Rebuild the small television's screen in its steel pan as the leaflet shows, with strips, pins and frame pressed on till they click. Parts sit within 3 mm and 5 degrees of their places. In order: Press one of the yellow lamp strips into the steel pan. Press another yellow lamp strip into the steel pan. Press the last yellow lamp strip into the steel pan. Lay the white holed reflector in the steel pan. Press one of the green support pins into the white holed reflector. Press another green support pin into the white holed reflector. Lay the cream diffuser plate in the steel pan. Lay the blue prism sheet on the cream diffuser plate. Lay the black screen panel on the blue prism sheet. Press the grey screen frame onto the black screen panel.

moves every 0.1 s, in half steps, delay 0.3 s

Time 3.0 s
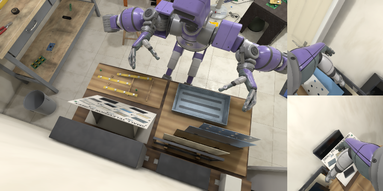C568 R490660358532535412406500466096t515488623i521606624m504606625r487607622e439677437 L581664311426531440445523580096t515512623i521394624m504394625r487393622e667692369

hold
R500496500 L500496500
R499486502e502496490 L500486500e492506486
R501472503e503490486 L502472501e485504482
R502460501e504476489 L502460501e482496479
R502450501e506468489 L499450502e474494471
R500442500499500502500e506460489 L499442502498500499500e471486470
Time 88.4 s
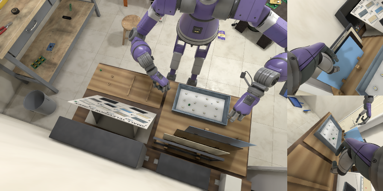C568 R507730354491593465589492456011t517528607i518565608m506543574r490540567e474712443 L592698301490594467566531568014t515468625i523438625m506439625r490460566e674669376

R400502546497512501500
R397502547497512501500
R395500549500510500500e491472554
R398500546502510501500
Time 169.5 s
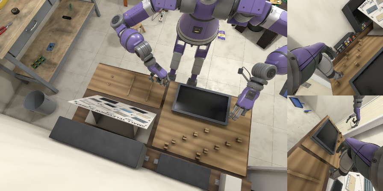C568 R506713356489593465590495458040t515509616i515584616m506543574r490540566e451684442 L597700307490594468552533579060t515491624i524415625m506416625r490460566e680657380

hold
hold
hold
hold
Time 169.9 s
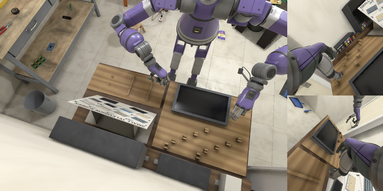C568 R506713356489593465590495458040t515509616i515584616m506543574r490540566e451684442 L597700307490594468552533579060t515491624i524415625m506416625r490460566e680657380

done
